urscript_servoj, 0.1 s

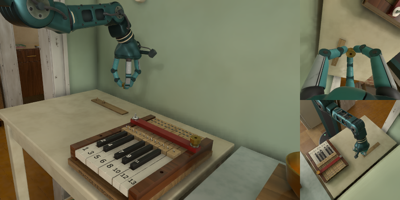R joints -61 39 58 -10 -60 -163, 373 489 134, -2 -2 -100, -69 -72 3, 20, tips 0 -16 152, 17 10 152, -17 10 152. Torso joints 825. Base. Camera 513 -300 358, -6 94 -33, 99 8 6
servoj([-1.0585, 0.6844, 1.0060, -0.1808, -1.0425, -2.8490])
rq_move(221)
set_thumb([0.000, -0.016, 0.152])
set_index([0.017, 0.010, 0.152])
set_middle([-0.017, 0.010, 0.152])
set_torso([0.825])
set_base([0.000, 0.000, 0.0000])

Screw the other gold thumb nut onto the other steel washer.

servoj([-0.9692, 0.5688, 1.2361, -0.1864, -1.1738, -2.8480])
rq_move(246)
set_thumb([0.000, -0.005, 0.146])
set_index([0.001, 0.001, 0.144])
set_middle([0.000, 0.002, 0.143])
set_base([0.000, 0.000, 0.0001])
